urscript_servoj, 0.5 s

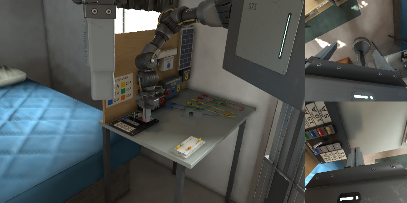R joints 60 76 -111 103 -41 -17 74, 292 -525 882, -1 0 -100, -60 80 1, 4. L joints 137 23 -133 84 -74 44 141, 564 290 1371, 0 0 -100, 0 -100 0, 110. Torso joints 927. Base. Camera 581 582 1453, -25 -89 -38, -97 25 5
servoj([1.0388, 1.3260, -1.9394, 1.7968, -0.7206, -0.2927, 1.2919]) # right
rq_move(247) # right
servoj([2.3894, 0.4012, -2.3296, 1.4705, -1.2962, 0.7689, 2.4553]) # left
rq_move(0) # left
set_torso([0.927])
set_base([0.000, 0.000, 0.0000])

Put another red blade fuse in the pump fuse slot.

servoj([1.0557, 1.2467, -1.8924, 1.3468, -0.7500, 0.0043, 1.0616]) # right
rq_move(255) # right
set_base([0.000, 0.000, 0.0002])
